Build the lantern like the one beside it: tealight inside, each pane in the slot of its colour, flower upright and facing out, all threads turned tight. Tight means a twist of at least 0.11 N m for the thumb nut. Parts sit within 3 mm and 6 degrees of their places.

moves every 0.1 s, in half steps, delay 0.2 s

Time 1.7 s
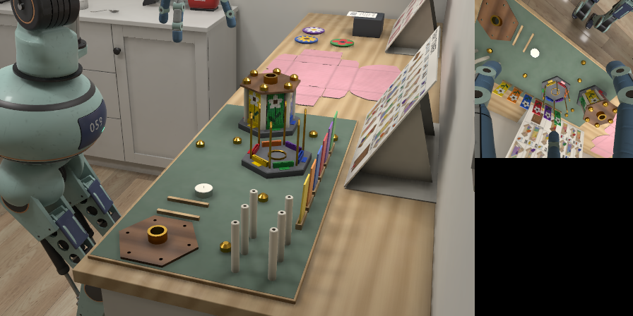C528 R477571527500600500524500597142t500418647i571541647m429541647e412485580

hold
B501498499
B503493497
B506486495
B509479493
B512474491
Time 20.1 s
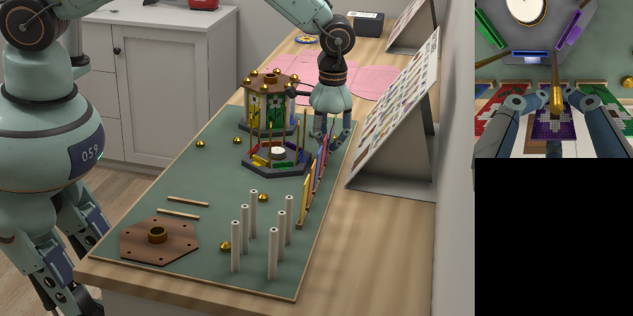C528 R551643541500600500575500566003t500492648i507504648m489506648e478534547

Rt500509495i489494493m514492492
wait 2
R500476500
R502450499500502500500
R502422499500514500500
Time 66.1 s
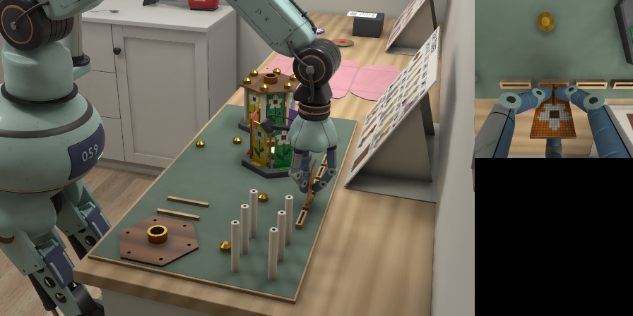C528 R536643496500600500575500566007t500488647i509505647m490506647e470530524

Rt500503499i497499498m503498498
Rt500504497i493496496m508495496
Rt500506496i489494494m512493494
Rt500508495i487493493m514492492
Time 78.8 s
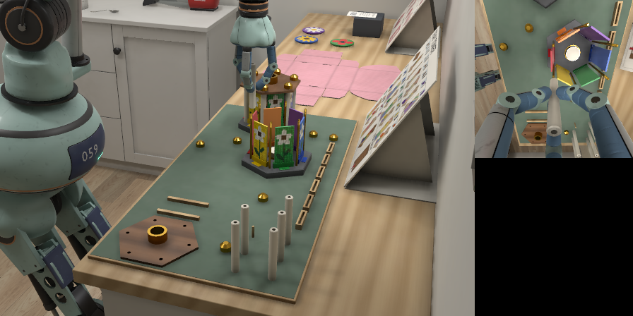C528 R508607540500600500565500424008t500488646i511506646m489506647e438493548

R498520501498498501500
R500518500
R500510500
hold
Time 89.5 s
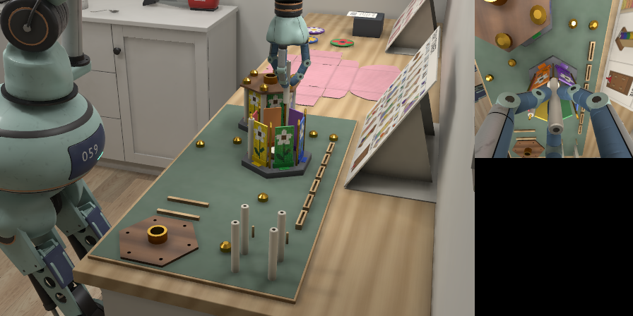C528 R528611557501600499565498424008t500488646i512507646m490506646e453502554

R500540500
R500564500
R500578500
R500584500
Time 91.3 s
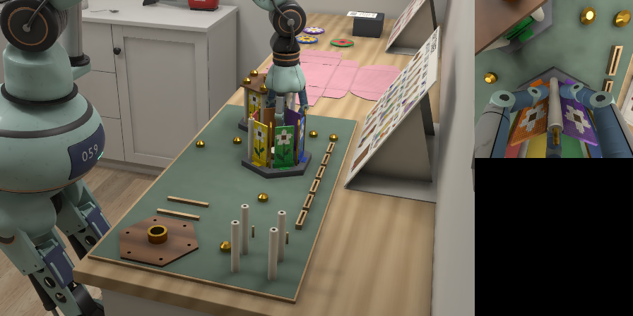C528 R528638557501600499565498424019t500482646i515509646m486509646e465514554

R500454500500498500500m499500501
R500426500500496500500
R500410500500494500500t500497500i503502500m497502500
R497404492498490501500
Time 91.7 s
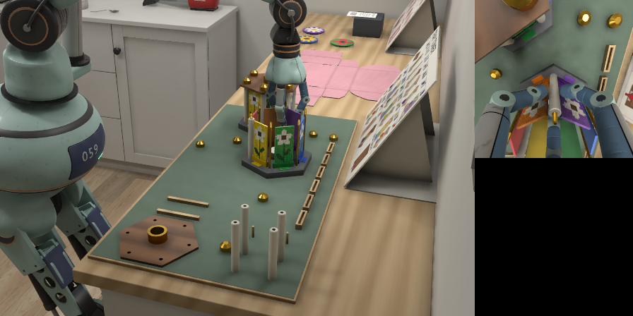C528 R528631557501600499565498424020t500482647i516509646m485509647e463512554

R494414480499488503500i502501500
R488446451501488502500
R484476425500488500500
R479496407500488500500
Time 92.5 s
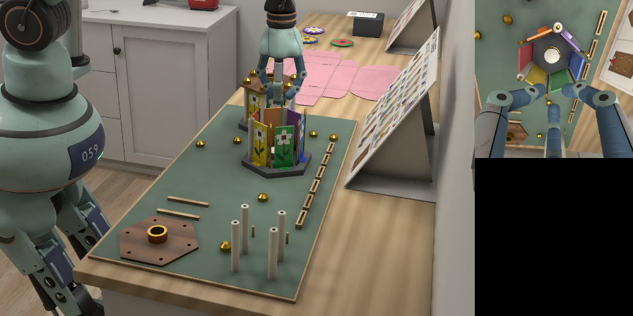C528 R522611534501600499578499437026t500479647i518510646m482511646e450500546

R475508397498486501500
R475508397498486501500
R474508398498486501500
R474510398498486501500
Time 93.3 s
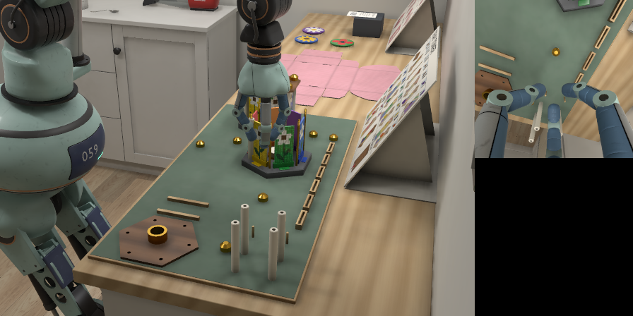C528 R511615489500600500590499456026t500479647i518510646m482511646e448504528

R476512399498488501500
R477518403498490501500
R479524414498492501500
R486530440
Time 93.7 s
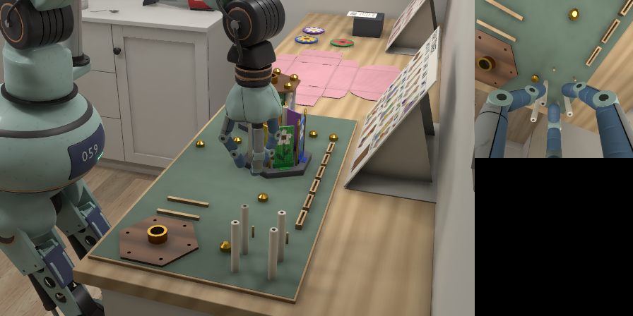C528 R505617468500600500593500464026t500479647i518510646m482511646e448509517

R493530471
R498520489
hold
hold
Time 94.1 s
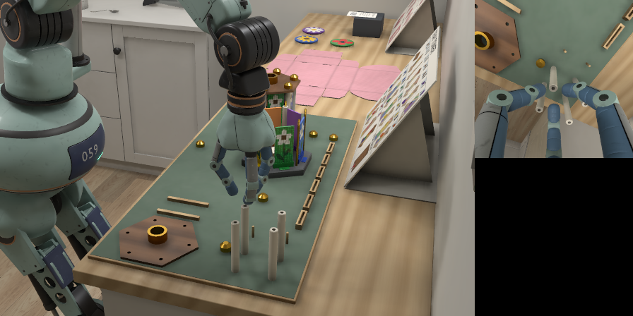C528 R503624457500600500594500467026t500479647i518510646m482511646e449515509

hold
R498518501
R498540501
R498562501
R500574500
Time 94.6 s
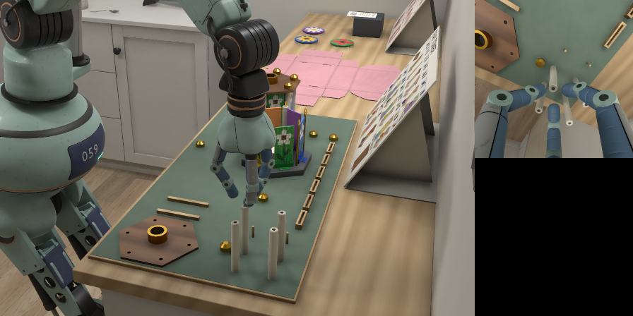C528 R503625456500600499594500467026t500479647i518510646m482511646e450516508

R500564500
R500544500
R498522501
hold
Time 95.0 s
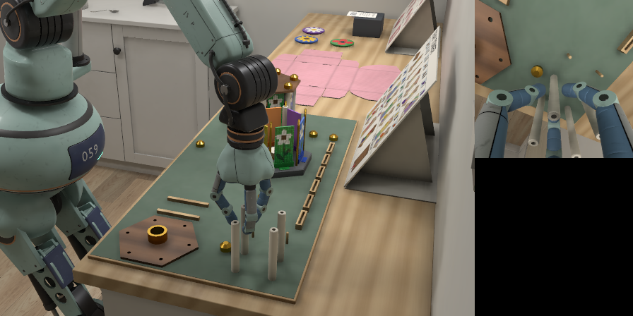C528 R502639456500600500594500467026t500479647i518510646m482511646e453523505

hold
Rt500505500i496498500m504498500
hold
Rt500505500i496498500m504498500
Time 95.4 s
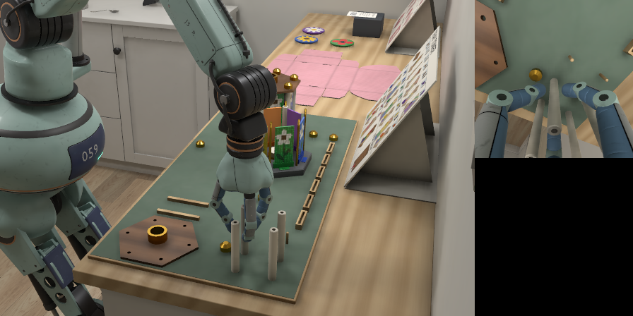C528 R502642457500600499594500467025t500479647i518510646m482510646e454524505

Rt500505500i496497500m504498500
Rt500505500i496497500m504498500
Rt500505500i496497500m504497500
Ri495498500m502499500
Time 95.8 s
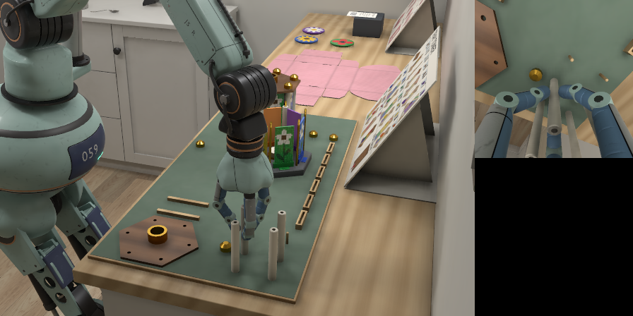C528 R502642457500600499594500467013t500486647i513507647m487508646e454524505

Rt500503499i496498498m503497498
Rt500506496i492496495m508495495
Rt500509495i489494493m512493493
Rt500508495
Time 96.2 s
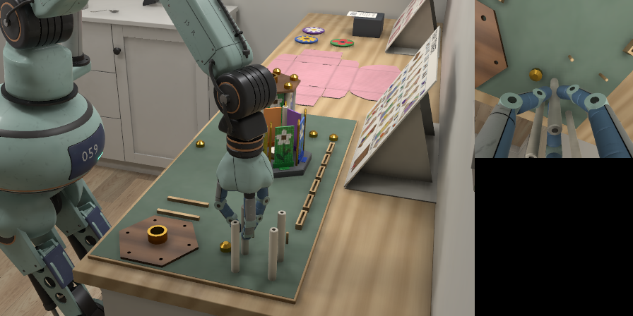C528 R502642457500600499594500467010t500488647i511506647m488507647e454524505

Rm511494494
Rt500507496
hold
hold
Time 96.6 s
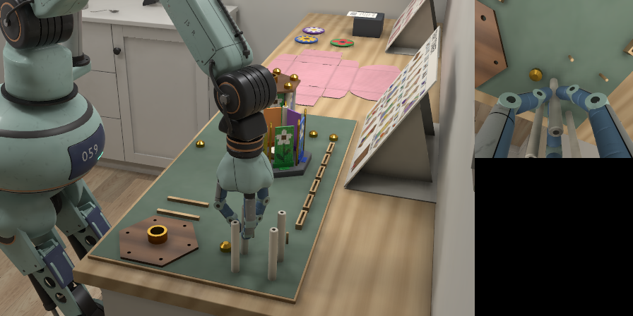C528 R502642457500600499594500467008t500489646i511506646m489507646e454524505

R500478500
R501456502
R503446508
R507444519500502500500
R520446547500508500500
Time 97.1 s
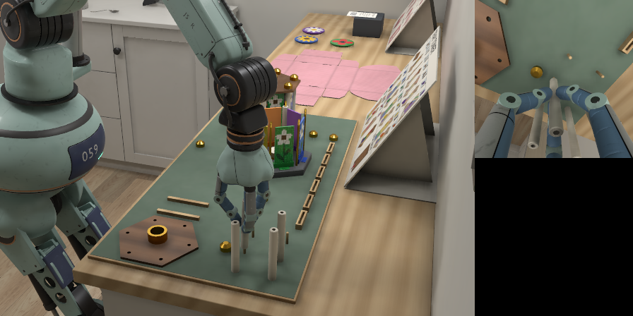C528 R502637457500600499594500467008t500489646i511506646m489507646e453522506

R533448574500514500500
R538456590500518500500
R538460594500520500500
R539464596503522501500
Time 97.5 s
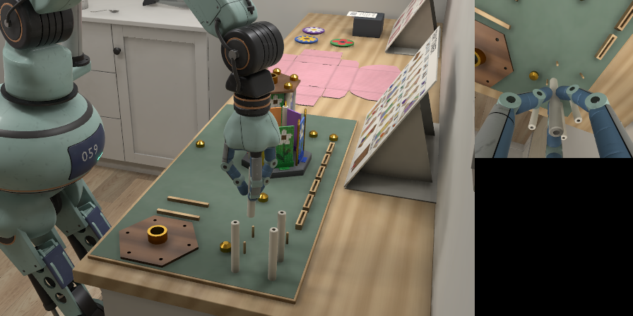C528 R506626466500600499592500461008t500489646i511506646m489507646e451514513

R539466596503522501500
R539466596500522500500
R539464596500520500500
R538464597502522499500
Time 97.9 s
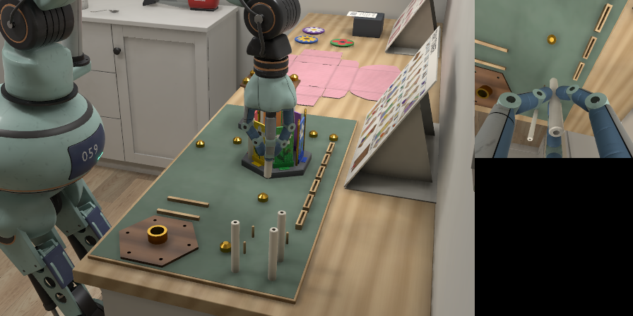C528 R515617487500600499585500447008t500489646i511506646m489507646e452508525

R539464596502522499500
R539468596503522501500
R540468598503520501500
R537476592500518500500
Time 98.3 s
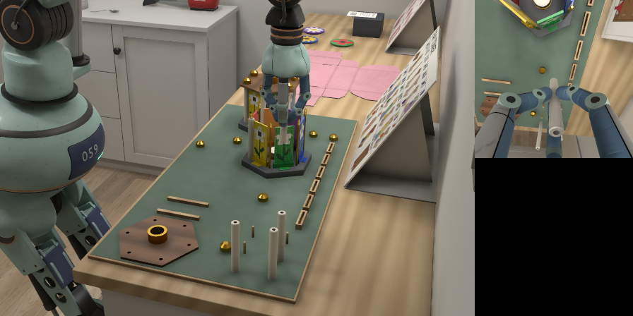C528 R523610508500600499575499434008t500489646i511506646m489507646e452504535

R534486580500514500500
R524504556
R512516530502502499500
R505516511
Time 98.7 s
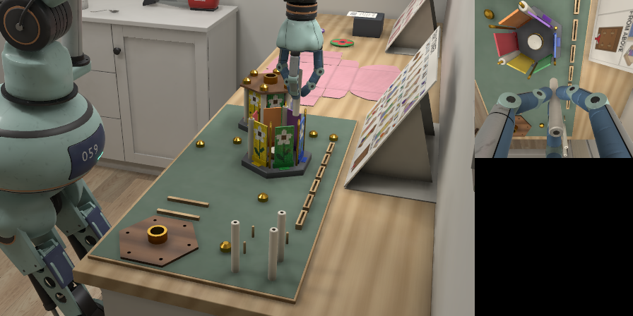C528 R532604527499600499566499425008t500489646i511506646m489507646e455505543

hold
R500500500
hold
R500502500
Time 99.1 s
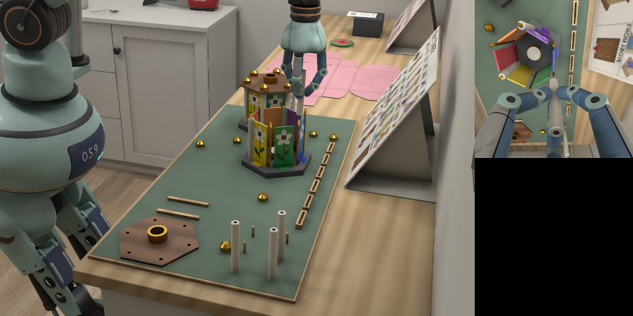C528 R533607531500600499565500424008t500489646i511506646m489507646e456506544

R498508501496500498500
R496514500493500497500
R497516499
R500518500
R500512500t500506497i489496494m512493493
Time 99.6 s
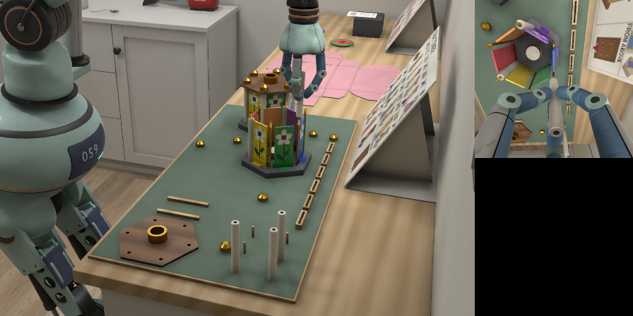C528 R533608531501600497565497424008t500489646i511506646m489507646e456506545

hold
hold
hold
R502518499
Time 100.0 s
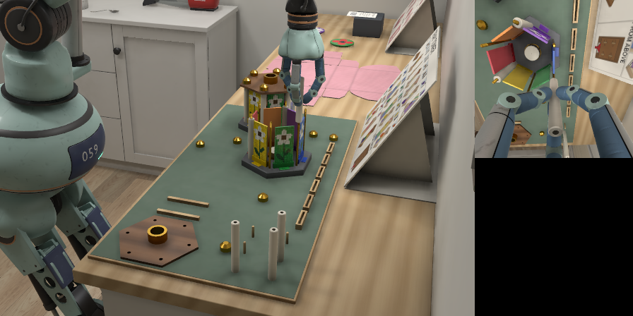C528 R533611531501600496565497424008t500489646i510506646m489507646e457506544

R502540499
R500564500
R500578500499500498500
R500584500
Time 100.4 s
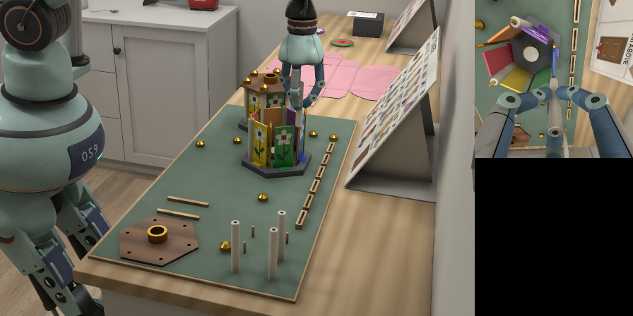C528 R533615531501600496565497424008t500489646i510506646m489507646e458508544

R500578500
R500560500
R498540501t500505498i492497496m509495495
R497522499t500502500i497499499m503498499
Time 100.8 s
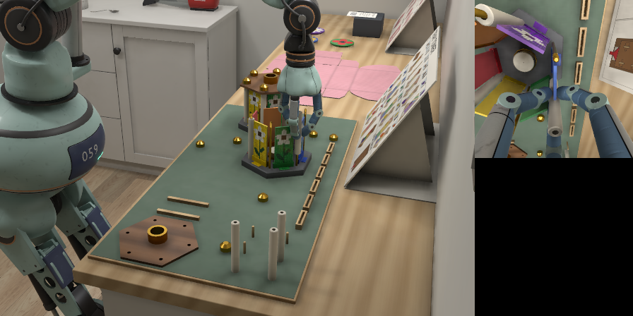C528 R533634531501600496565496424008t500489646i510506646m489507646e466517543

Rt500499500i501501500m499501500
R500500500t500497500i502501500m497502500
Rt500496499i503502499m497502499
hold
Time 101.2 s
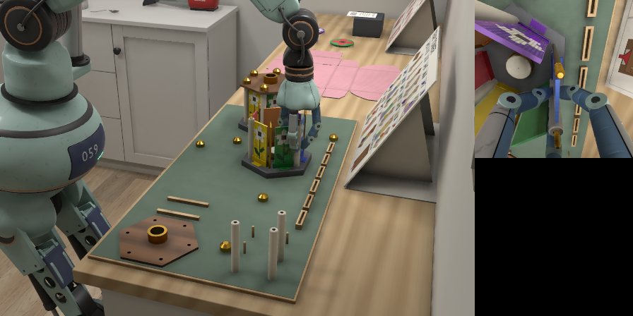C528 R533638531502600496565496424010t500488647i512506647m488507647e467518543

Rt500498500i502501500m499500500
Rt500498501i502501501m499500501
hold
hold
hold
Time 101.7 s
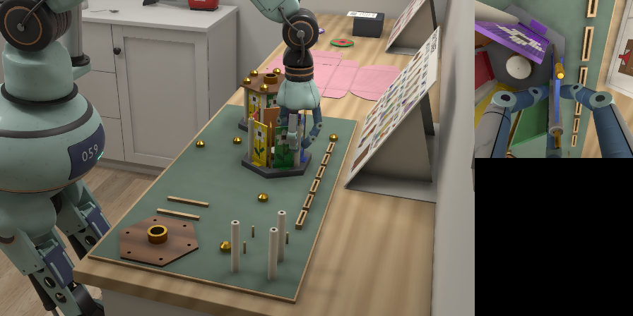C528 R533638531502600496565496424019t500483647i515509647m484509647e467518543

R500480500
R500454500500496500500
R500426500500488500500
R499408498501482502500t500496500i503502500m497502500
R499404491501476502500
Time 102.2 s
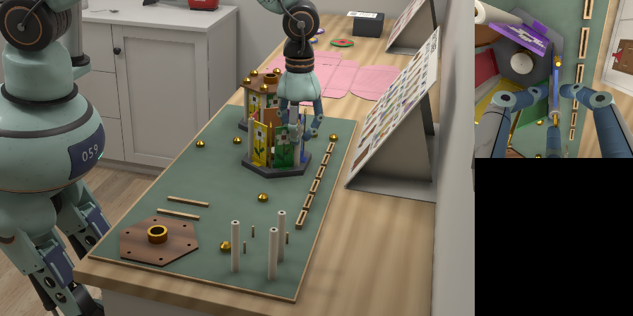C528 R533631531502600496567496426019t500483647i515509647m484509647e465515543

R496416479499472503500
R492448450499470503500
R487478423501470502500
R485498405501468502500
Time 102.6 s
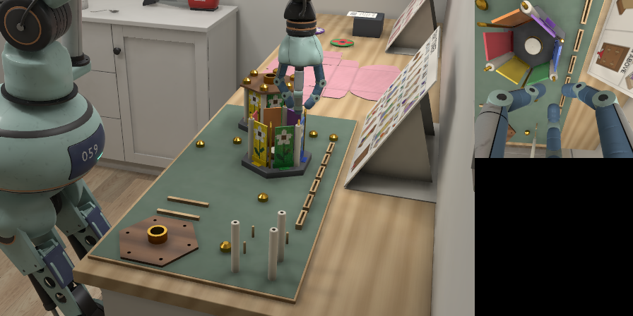C528 R532612528502600496580496440026t500479647i518510647m482510647e457507543

R481506396501466502500
R480512397500466500500
R481512396498464501500
R481510396499464503500
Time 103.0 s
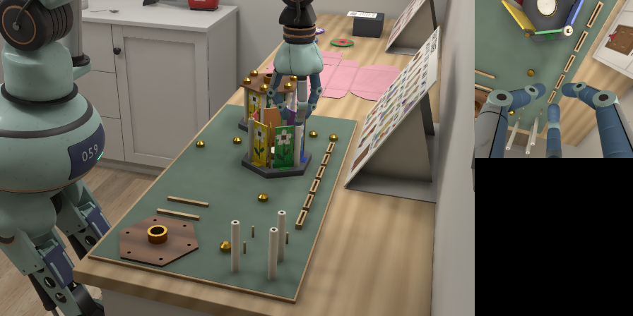C528 R529612507501600498592498460026t500479647i518510647m481511647e455507535

R480510394499464503500
R481512396500464500500
R481512396500466500500
R481512396500466500500
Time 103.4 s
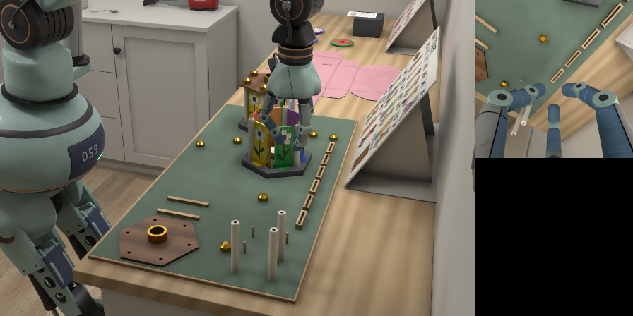C528 R524614485501600499599499486026t500479647i518510647m481511647e456512525

R481514399498466501500
R483522402498472501500
R486528414500482500500
R489530441500490500500
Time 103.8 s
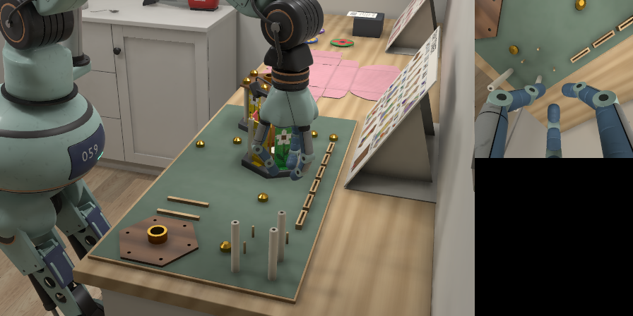C528 R520617462500600500599500512026t500479647i518511647m481511647e456519513

R494530468
R498520489
R500506500498500501500
hold
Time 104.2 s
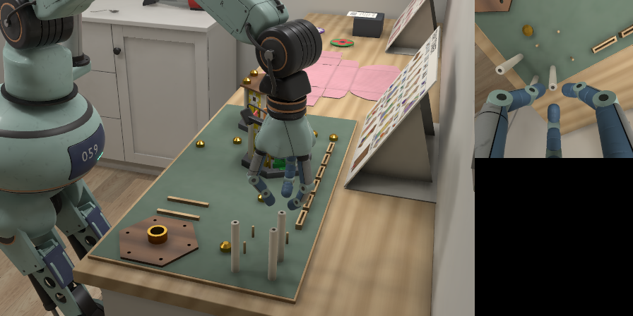C528 R518623451500600500598500518026t500479647i518511647m481511647e457528505

R500500500
hold
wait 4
R499520498
R497542499
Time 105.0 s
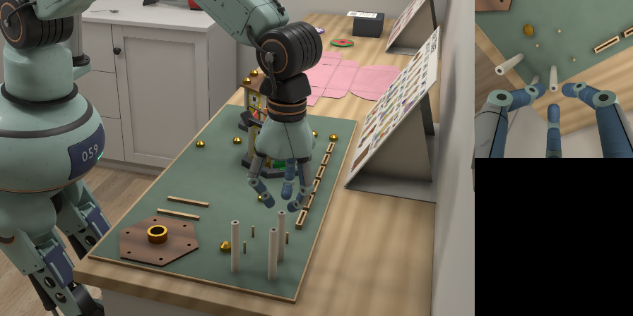C528 R518624451500600500598500518026t500479647i518511647m481511647e457528505

R497562499
R500572500
R500564500
R500544500
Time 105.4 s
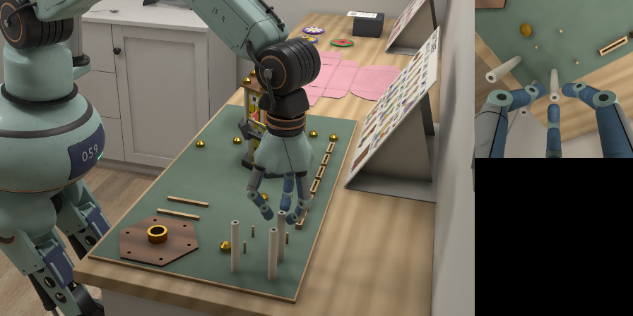C528 R518632451500600500598500518026t500479647i518511647m481511647e459532503

R500522500
hold
hold
Rt500505500i495497500m505497500
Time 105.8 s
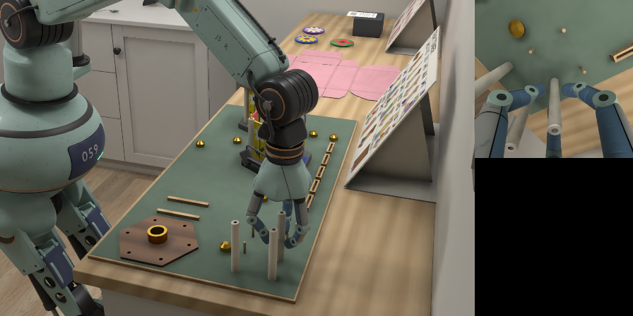C528 R518642451500600500598500518026t500479647i518511647m481511647e461537502

hold
Rt500505500i495497500m505497500
Rt500505500i495497500m505497500
Rt500505500i495497500m505497500
Rt500505500i495497500m505497500
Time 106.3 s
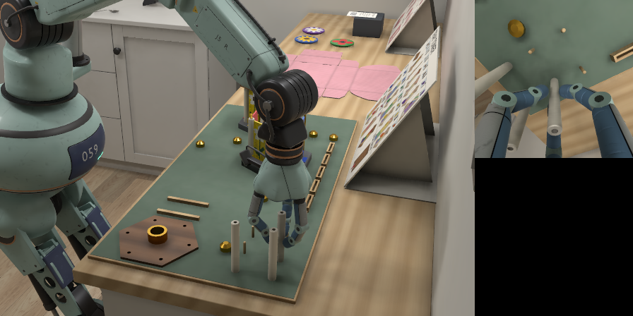C528 R518642451500600500598500518016t500484647i514508647m486508647e461537502

Rt500501499i497499498m503499498
Rt500504498i493496496m507496496
Rt500508495i489494493m511494493
Rt500509495i488493493m512493493
